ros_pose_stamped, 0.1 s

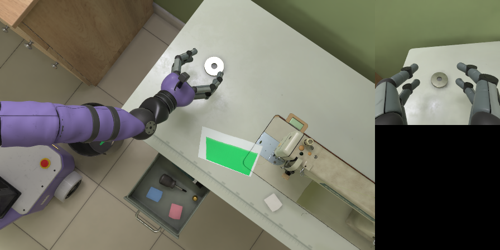R 658 -490 851, 91 -10 -41, -12 -99 0, 77, tips 18 -46 147, 18 47 147, -18 47 147, -18 -47 147. Camera 410 -615 1742, 10 8 -99, 59 -81 0
pose: {position: {x: 0.6580, y: -0.4896, z: 0.8513}, orientation: {x: 0.837, y: -0.049, z: 0.545, w: 0.031}}
gripper: {position: 0.0769}
thumb: {thumb_x: 0.0184, thumb_y: -0.0459, thumb_z: 0.1467}
index: {index_x: 0.0184, index_y: 0.0470, index_z: 0.1466}
middle: {middle_x: -0.0184, middle_y: 0.0470, middle_z: 0.1466}
ring: {ring_x: -0.0184, ring_y: -0.0469, ring_z: 0.1466}

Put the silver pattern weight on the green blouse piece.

pose: {position: {x: 0.6893, y: -0.4969, z: 0.8239}, orientation: {x: 0.836, y: -0.055, z: 0.545, w: 0.036}}
gripper: {position: 0.0730}
thumb: {thumb_x: 0.0184, thumb_y: -0.0454, thumb_z: 0.1468}
index: {index_x: 0.0184, index_y: 0.0436, index_z: 0.1467}
middle: {middle_x: -0.0184, middle_y: 0.0436, middle_z: 0.1467}
ring: {ring_x: -0.0184, ring_y: -0.0435, ring_z: 0.1467}
